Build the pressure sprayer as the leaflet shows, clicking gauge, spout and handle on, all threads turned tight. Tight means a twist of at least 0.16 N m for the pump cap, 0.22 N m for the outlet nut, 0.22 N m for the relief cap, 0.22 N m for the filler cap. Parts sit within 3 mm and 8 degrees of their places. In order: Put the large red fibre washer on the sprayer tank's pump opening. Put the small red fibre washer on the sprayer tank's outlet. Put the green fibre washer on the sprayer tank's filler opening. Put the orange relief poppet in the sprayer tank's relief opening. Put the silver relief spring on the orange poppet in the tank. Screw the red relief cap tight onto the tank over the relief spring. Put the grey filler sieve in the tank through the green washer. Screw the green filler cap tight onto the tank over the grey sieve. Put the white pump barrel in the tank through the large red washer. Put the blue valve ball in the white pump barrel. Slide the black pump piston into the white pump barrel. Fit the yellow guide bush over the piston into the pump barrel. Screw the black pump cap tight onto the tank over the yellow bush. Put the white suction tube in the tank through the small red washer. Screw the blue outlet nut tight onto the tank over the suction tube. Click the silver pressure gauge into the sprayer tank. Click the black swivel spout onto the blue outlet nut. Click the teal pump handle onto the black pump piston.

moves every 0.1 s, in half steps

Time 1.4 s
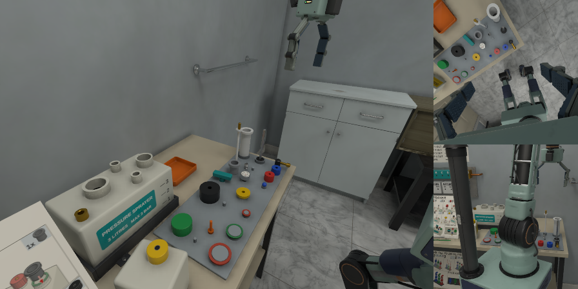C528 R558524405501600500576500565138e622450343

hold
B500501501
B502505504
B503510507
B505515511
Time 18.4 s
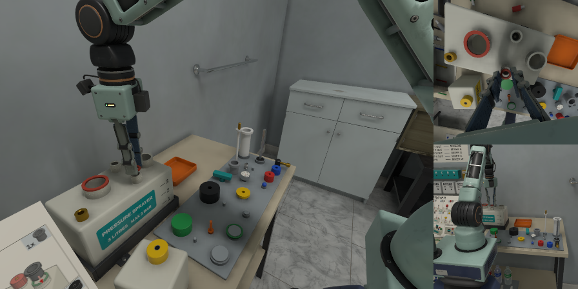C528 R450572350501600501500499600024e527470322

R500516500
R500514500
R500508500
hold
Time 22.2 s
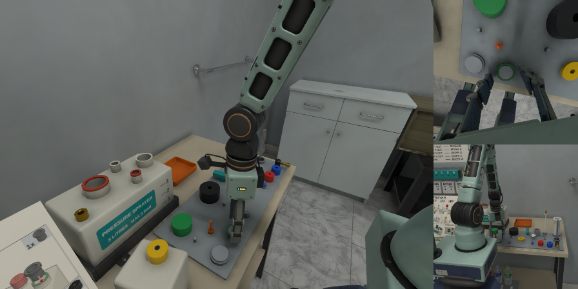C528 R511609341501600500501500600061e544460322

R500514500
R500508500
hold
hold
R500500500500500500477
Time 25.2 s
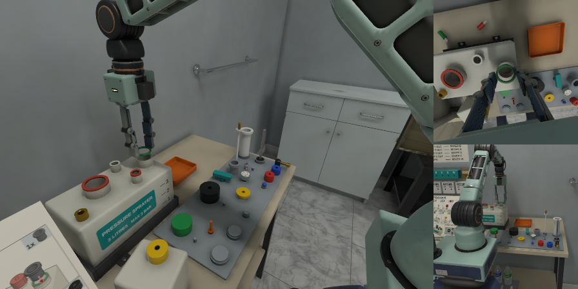C528 R448570369501600500542499591044e523477328

hold
hold
R500504500
R500508500
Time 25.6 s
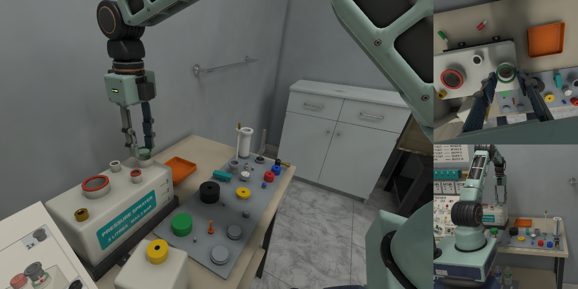C528 R449571369501600500543499591044e523477328

R500512500
R500514500e502506507
R500516500e501506509
R499514502
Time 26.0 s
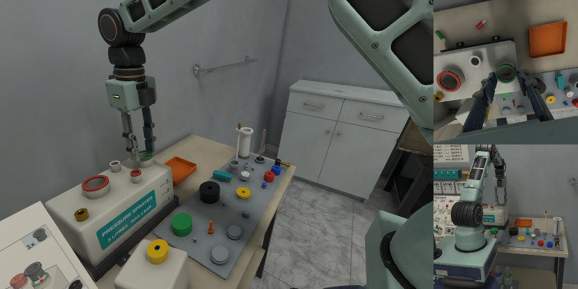C528 R449574369501600500543499591044e523478329

R499508502
R500502500
hold
hold
R500500500500500500511
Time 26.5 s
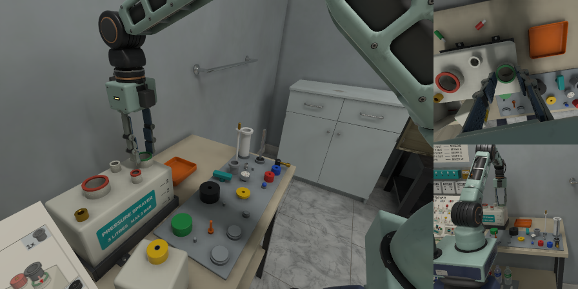C528 R448574369501600500543499591044e522478329

hold
hold
hold
hold
hold
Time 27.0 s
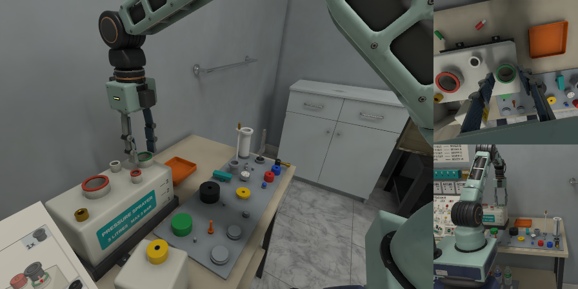C528 R449574369501600500543499591055e522478329

R500486500
R506474496
R534480479
R564500464500500500470
